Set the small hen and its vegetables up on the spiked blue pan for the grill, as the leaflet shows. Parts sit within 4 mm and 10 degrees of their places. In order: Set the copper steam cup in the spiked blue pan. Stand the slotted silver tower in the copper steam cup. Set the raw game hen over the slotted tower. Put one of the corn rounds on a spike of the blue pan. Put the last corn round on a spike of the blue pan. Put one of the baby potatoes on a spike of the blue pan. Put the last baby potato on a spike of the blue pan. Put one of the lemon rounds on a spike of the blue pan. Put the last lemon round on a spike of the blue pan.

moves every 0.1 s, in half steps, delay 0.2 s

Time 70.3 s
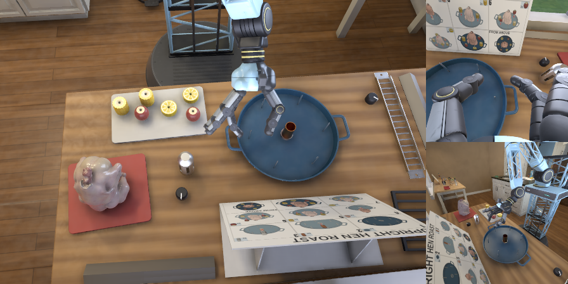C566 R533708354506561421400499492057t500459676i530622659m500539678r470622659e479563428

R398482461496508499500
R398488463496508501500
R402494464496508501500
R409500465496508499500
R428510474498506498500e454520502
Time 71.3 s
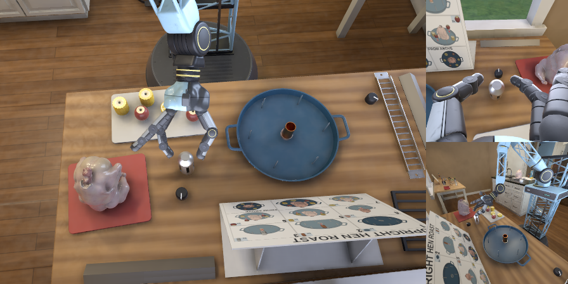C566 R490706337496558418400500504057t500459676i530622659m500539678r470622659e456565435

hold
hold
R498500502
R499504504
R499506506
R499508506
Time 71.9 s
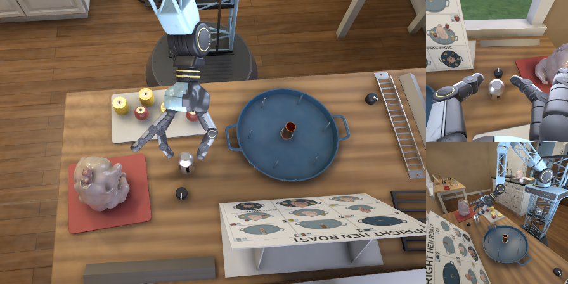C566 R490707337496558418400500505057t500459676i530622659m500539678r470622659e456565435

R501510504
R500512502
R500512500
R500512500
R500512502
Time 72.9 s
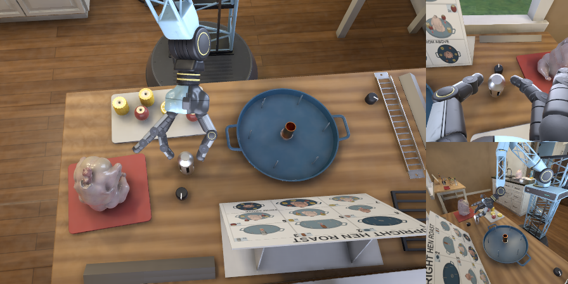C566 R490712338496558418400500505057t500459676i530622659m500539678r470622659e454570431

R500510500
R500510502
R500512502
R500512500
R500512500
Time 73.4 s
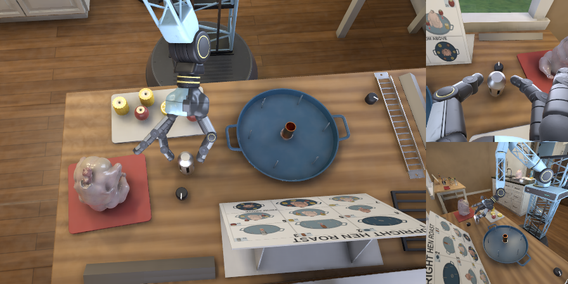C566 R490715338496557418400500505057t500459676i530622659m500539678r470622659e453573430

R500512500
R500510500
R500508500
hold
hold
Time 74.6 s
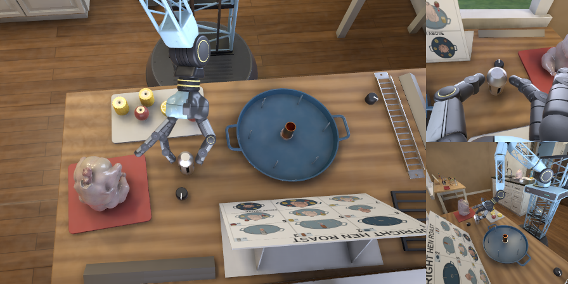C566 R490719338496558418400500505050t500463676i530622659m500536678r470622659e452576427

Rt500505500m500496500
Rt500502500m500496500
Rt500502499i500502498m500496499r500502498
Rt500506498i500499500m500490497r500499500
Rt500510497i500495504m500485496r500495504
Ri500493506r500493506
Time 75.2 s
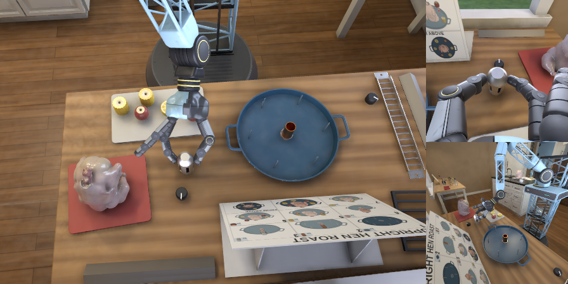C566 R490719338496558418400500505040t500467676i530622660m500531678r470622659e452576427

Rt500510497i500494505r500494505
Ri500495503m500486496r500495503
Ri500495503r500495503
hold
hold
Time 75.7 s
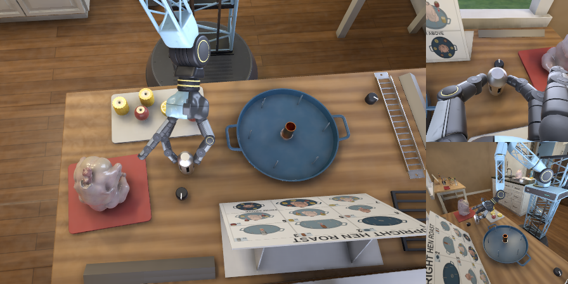C566 R490719338496558418400500505038t500469675i530611668m500529678r470611668e452576427

R500484500
R500462500
R522450508500498500500
R556450521500492500500
R584458530500488500500
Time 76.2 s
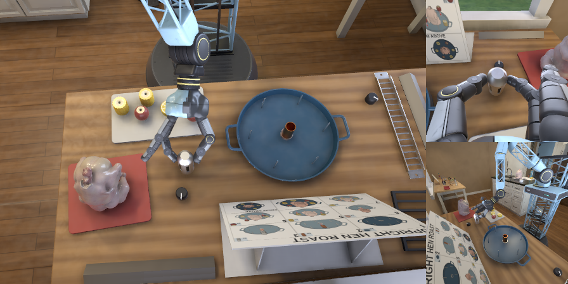C566 R490716338496558418400500505038t500469675i530603674m500529678r470603674e453573429

R598466536500488500500
R601470535500488500500
R601468535500484500500
R602466537500482500500
R598466536500484500500
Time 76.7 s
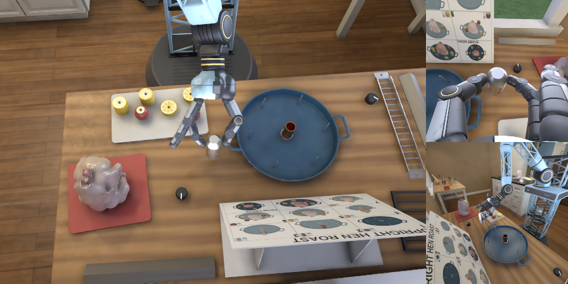C566 R511705346504558418400500495038t500469675i530603674m500529678r470603674e464563433

R600468536500484500500
R601470535500482500500
R602476537500482500500
R602482537500486500500
R600498536500488500500
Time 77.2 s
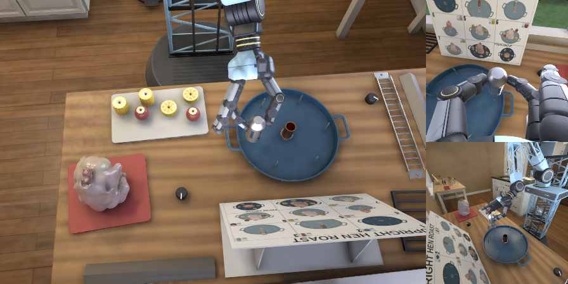C566 R539696356516557420402500480038t500469675i530603674m500529678r470603674e477555437

R593514533500486500500
R565528523500488498500e520534462
R528536511e503540459
R505530503e497530470
R498514500500500500500e498514486
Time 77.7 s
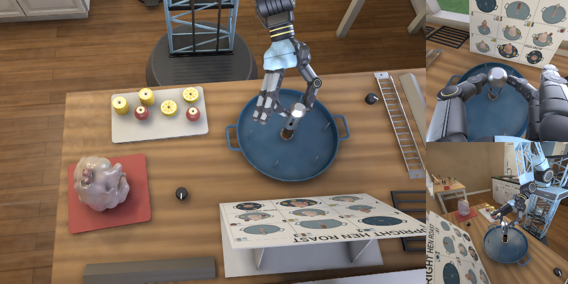C566 R563697365526557422405499468038t500469675i530603674m500529678r470603674e489557432

Re498504498
hold
hold
hold
R500500500
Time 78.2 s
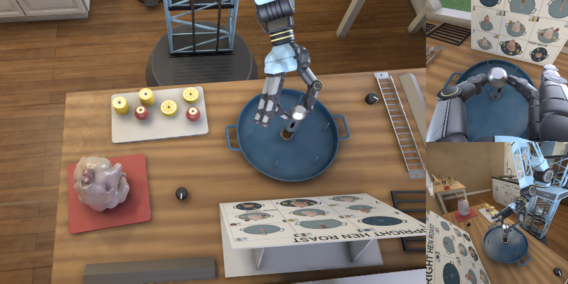C566 R564701366526557422405500468038t500469675i530603674m500529678r470603674e489562428

R500510500
R498520500
R498526500
R500528502
R500532502
R500538500
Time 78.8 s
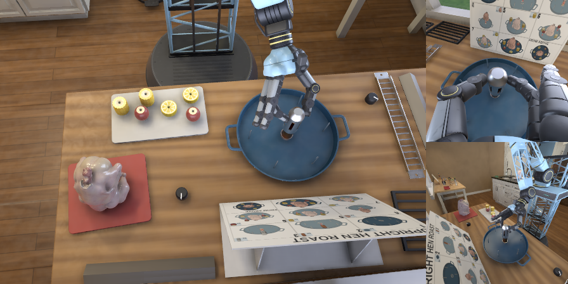C566 R564705365526557422405500468038t500469675i530603674m500529678r470603674e489565425

R500538500
R500532500
R500518502
hold
R498504500
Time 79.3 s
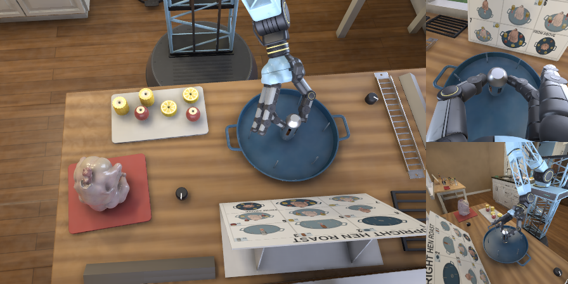C566 R564714365526557422405500468038t500469675i530603674m500529678r470603673e489574418

hold
hold
R498508500
R498512500
R500500500500500500500
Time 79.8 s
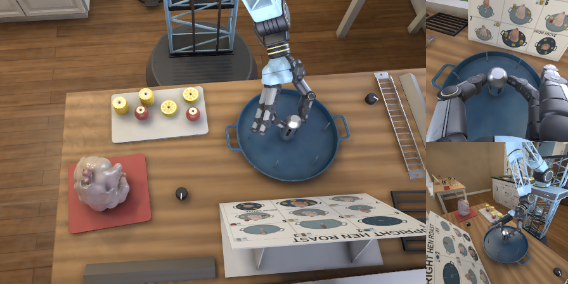C566 R564715366526557422406498467038t500469675i530603674m500529678r470603673e490574418

R498498498501502496500
hold
hold
hold
hold
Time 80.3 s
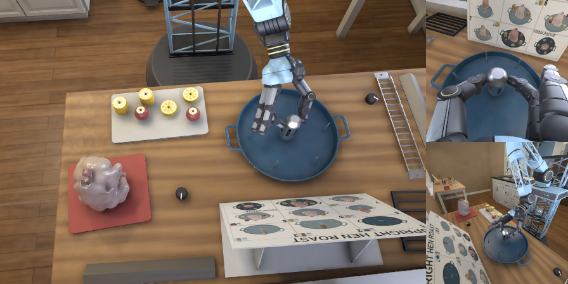C566 R564715365525557422405497468038t500469675i530603674m500529678r470602674e491574418

R498500500
R498500502503508495500
R502500502503518495500
R503504504501518496500
R502506502
R500510500
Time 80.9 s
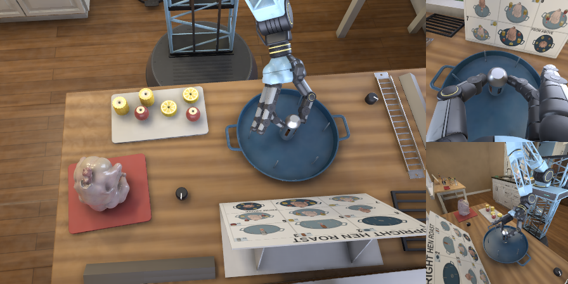C566 R564715366521558421404499473038t500469675i530603674m500529678r470602674e492574417

R500510500
R502512502
R500510502
R498510500
R498510500
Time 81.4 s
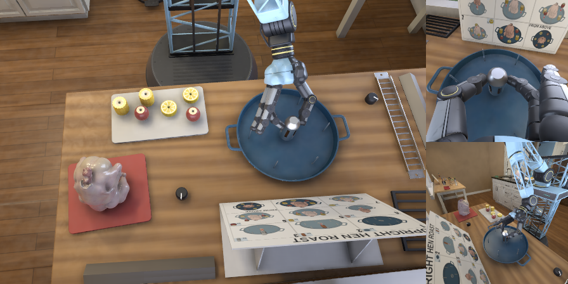C566 R564717366519557420403500477038t500469675i530603674m500529678r470602674e494577415

R500500500
R500498500
hold
hold
hold
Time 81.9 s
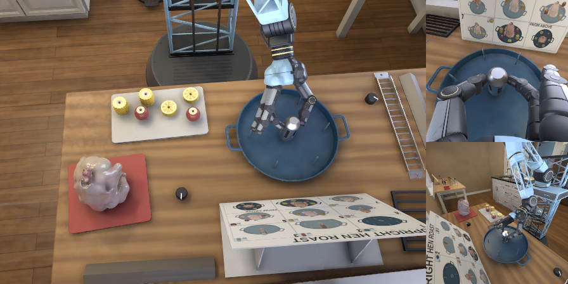C566 R564718366519557420403500477037t500469675i530603674m500529678r470602674e494578415

hold
Rt500509498i500506496m500489497
Rt500501501m500494499r500506496
Rt500479507i500499500m500513505r500499500
Rt500455506i500492503m500536507r500493503
Rt500445500i500494502m500553502r500495502
Rt500456494i500493501m500539498r500493501
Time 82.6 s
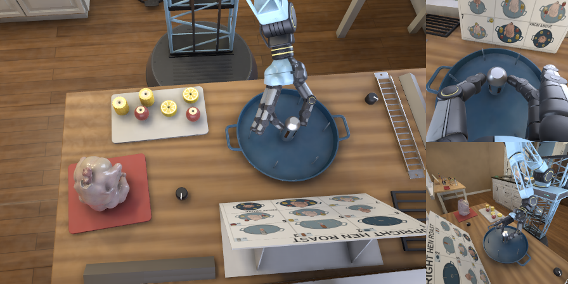C566 R564718366519557420403500477052t500460680i530600675m500535681r470600675e494578415

Ri500493501m500525494r500493501
Rt500491497i500496500m500515496r500496500
Rt500496499i500502498m500510497r500502498
R500498500t500498499i500503498m500502498r500503498
R500478500t500502499i500498499m500495499r500498499
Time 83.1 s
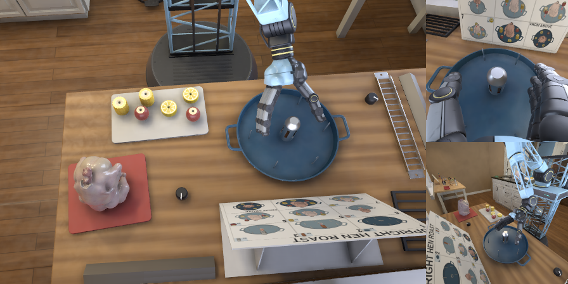C566 R564718366519557420403500477152t500410677i530587680m500588679r470587680e494578415

R496456501t500506499i500493499m500492499r500493499
R479434497500502502500t500509499i500491499m500491499r500491499
R456426489500504502500t500510499i500490499m500496499r500490499
R424442483500508500500i500496500m500495500r500496500
R401466479500510500500t500500499i500496500r500497500
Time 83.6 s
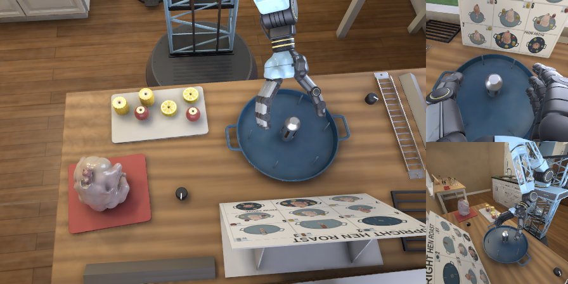C566 R561708365518558420402500478139t500417676i530580678m500579678r470580678e493569421

R390480474500510500500t500499500m500497500
R390482474500508500500t500501500i500498500m500498500r500498500
R388480477498508500500t500502501i500498501m500498501r500498501
R388482477498510500500t500501500i500501500m500499500r500499500
R390482474500512500500t500502500i500501500
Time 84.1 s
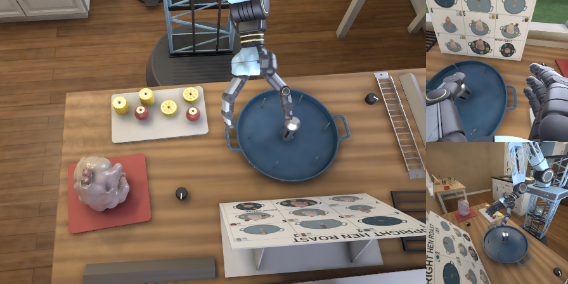C566 R534699359511558419401500486131t500421676i530575678m500575678r470575678e478557434

R392480474500512500500i500501500
R390480476500512500500m500501500
R390480476500512500500
R390480474500510500500
R390480474500512500500
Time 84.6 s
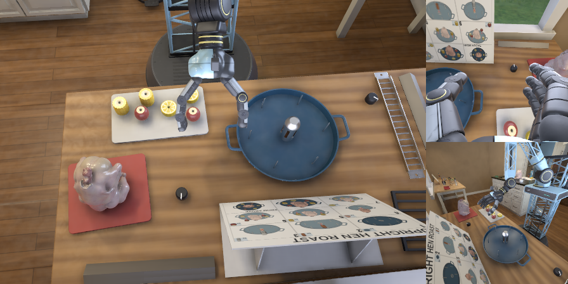C566 R504694353503558418400500496128t500423676i530576678m500575678r470574678e465552445

R390482476500512500500
R392482476500512502500
R390482476500512502500
R390480476498510500500
R388480477498510500500
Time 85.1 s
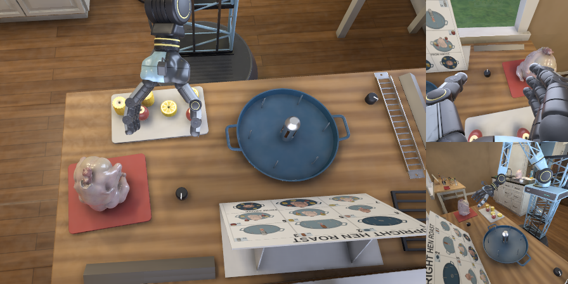C566 R475689346494558419400499507129t500423676i530576678m500575678r470574678e455550454

R388480477500510500500
R394482476500510500500
R403488478500510500500
R430504484
R464516490
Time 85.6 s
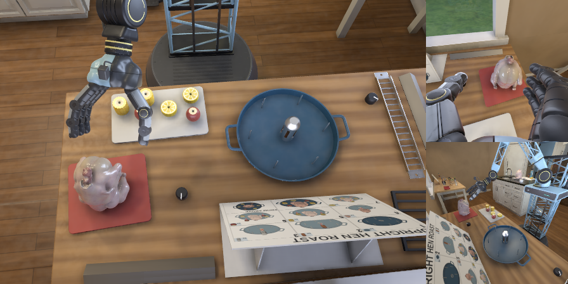C566 R445684339487557419401500516129t500423676i530576678m500575678r470574678e446550461

R487514498498502502500
R498506500
hold
hold
hold
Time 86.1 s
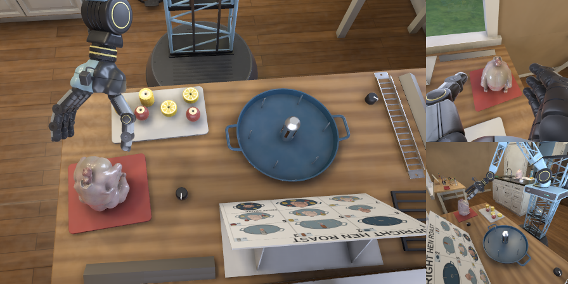C566 R438686337485557419402499518129t500423676i530576678m500575678r470574678e441553461

R500498500
hold
hold
R497518492
R495536483
R491554473
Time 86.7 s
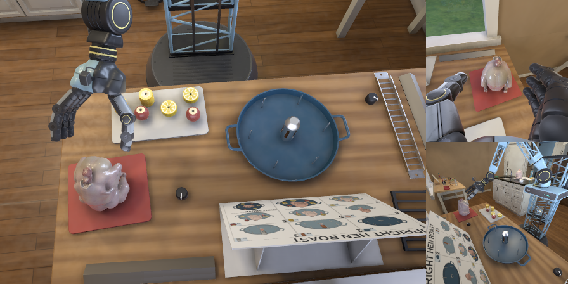C566 R438686337485557419402499518129t500423676i530576678m500575678r470574678e441553460

R493562469500498498500
R494558466
R493552471
R495544472
R495540472
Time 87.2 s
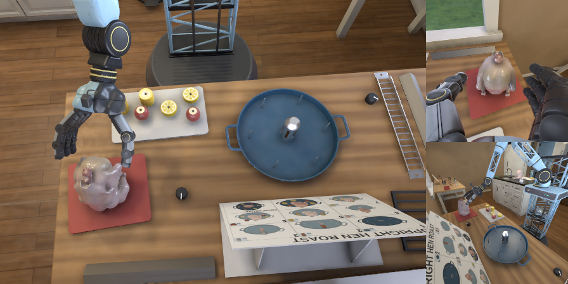C566 R436700330486557419401500517129t500423676i530576678m500575678r470574678e434565451

R495540470
R495540470
R496534476
R497526482
R498514488
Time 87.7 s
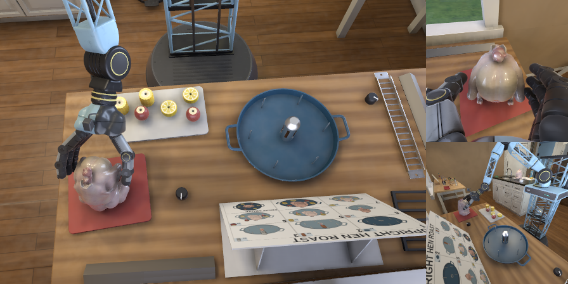C566 R434711322486557419401500517129t500423676i530576678m500575678r470574678e431576442

hold
hold
hold
hold
Rt500501500i500499500m500498500r500498500
Rt500504500i500496500m500495500r500495500
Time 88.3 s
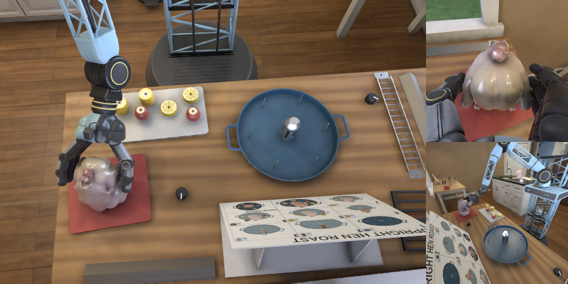C566 R434715320486557419401500517129t500423676i530576678m500575678r470574678e430580439

Rr500495500
Rt500504500i500496500m500495500r500495500
Ri500496500m500495500r500495500
Rt500502500i500496500m500495500r500495500
Rt500502500i500495500m500495500r500495500
Rt500503500i500495500m500495500r500495500
Rt500504500i500495500m500495500r500495500
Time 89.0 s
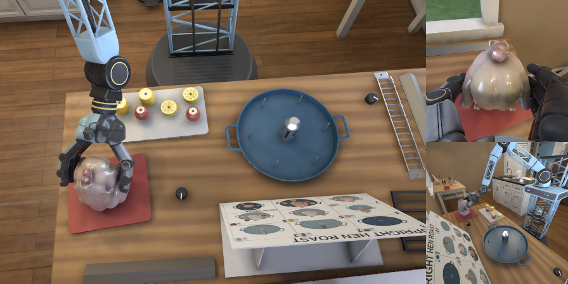C566 R434715320486557419401500517116t500428676i530570678m500567678r470567678e430580439

Rt500504500i500495500m500495500r500495500
Rt500504500i500495500m500495500r500495500
Rt500504500i500495500m500495500r500495500
Rt500504500i500495500m500499500r500495500
Rt500499500i500495500r500495500
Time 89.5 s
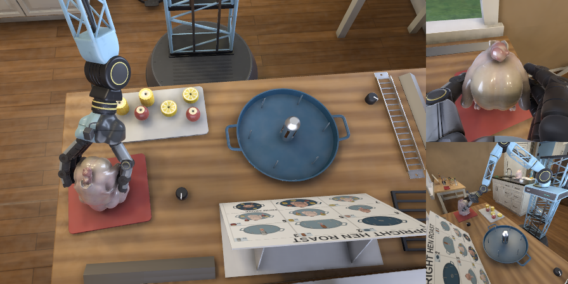C566 R434715320486557419401500517106t500432676i530562678m500561678r470559678e430580439

Rt500499500i500495500r500495500
Ri500495500r500495500
Ri500495500r500495500
Rt500504500i500499500r500499500
Rt500514500i500497500m500495500r500497500
Rt500523500i500492500m500491501r500492500
Rt500528499i500488499m500487500r500488499
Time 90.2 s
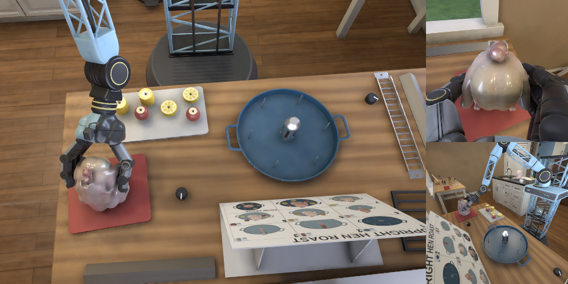C566 R434715320486557419401500517106t500431676i530555678m500561678r470552678e430580439

Rt500524499i500486499m500486500r500487499
Rt500522499i500484499m500485500r500485499
Rm500485500
hold
hold
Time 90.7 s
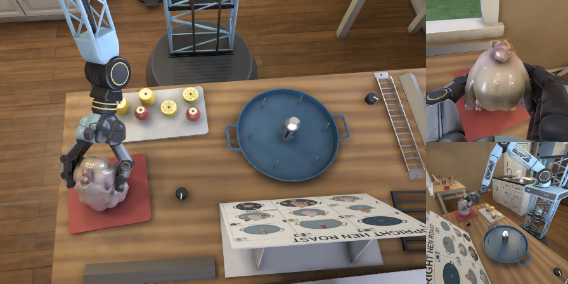C566 R434715320486557419401500517093t500441675i530554678m500557678r470550678e430580439

hold
R500498502
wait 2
R500472502
R507448505
R537440514500498502500
R572450526500496502500
R590462529500494500500
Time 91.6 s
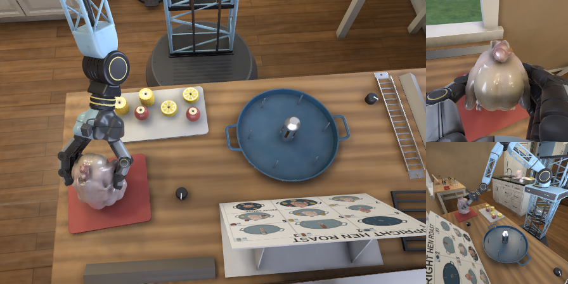C566 R435709320486557419401500517092t500441675i530553678m500557679r470549678e431576441

R593472533500494500500
R593478535500496500500
R595480534500496500500
R595478532500496500500
R595480534500494500500
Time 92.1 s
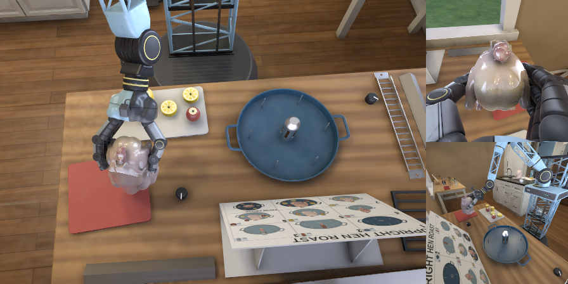C566 R459701329489557419401499513092t500441675i530553678m500557679r470549678e444565443

R595480532500494500500
R593480535500494500500
R593478533500494500500
R593480535500494500500
R593478535500494500500
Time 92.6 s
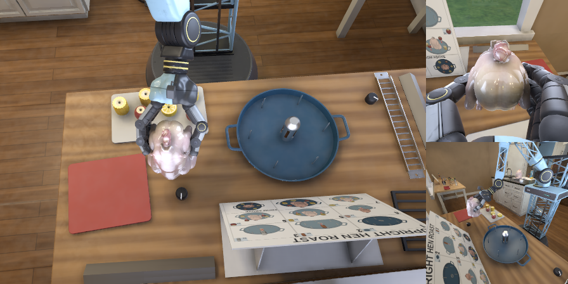C566 R484697338493557418400499508092t500441675i530553678m500557679r470549678e457557443

R595480534500494500500
R595478532500494500500
R593480533500494500500e545484502
R591480535500494500500
R593480535500494500500
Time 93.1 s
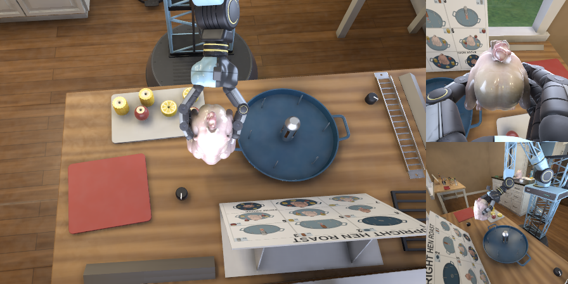C566 R510692347497557418400499502092t500441675i530553678m500557679r470549678e471552443

R595480534500494500500
R595478532500494500500
R593478533
R593478535500496500500
R593480535500494500500
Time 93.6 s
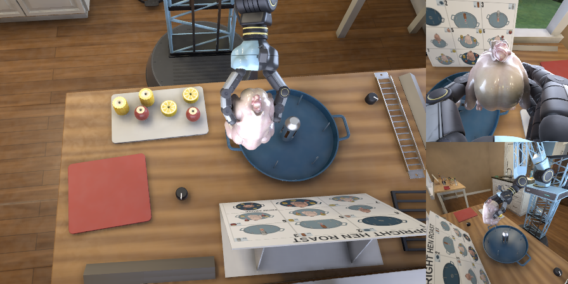C566 R535687355501557418400499498092t500441675i530553678m500557679r470549678e485548444

R593482535
R591488533500496500500
R584498530500494500500
R552516521
R520528509
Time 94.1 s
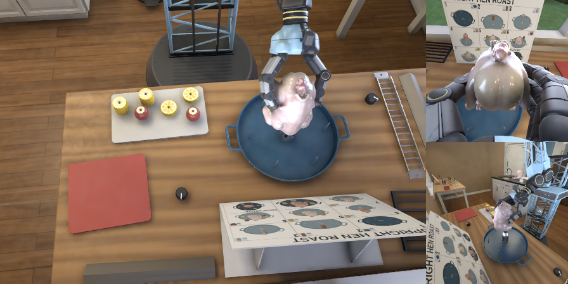C566 R560684364504557418400499494092t500441675i530553678m500557679r470549678e499546445

R502522502e495524472
R498506500e492510489
hold
hold
hold
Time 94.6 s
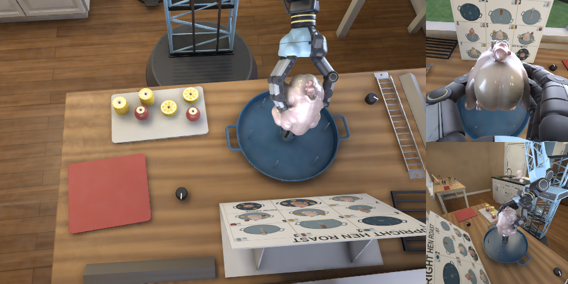C566 R564689366506557418400499493092t500441675i530553678m500556679r470549678e503551439

hold
hold
R500506500
R500518500500498500500
R500524500
R500526502
